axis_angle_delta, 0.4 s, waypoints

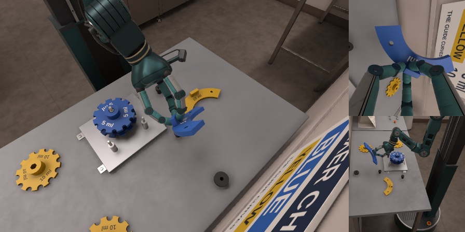R 481 -52 200, 81 -10 -57, 43 -57 70, 9, tips 0 -12 150, 11 7 151, -11 7 151. Base. Camera 663 -193 575, -42 32 -85, 65 76 -3

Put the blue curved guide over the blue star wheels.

position: -2.4 -2.6 0.0; rotation: -0.86 0.15 0.49 36.2; gripper: 2.8; thumb: 0.0 2.5 -1.7; index: -3.4 -2.0 -3.0; middle: 3.4 -2.0 -3.0
base: 0.0 0.0 0.0
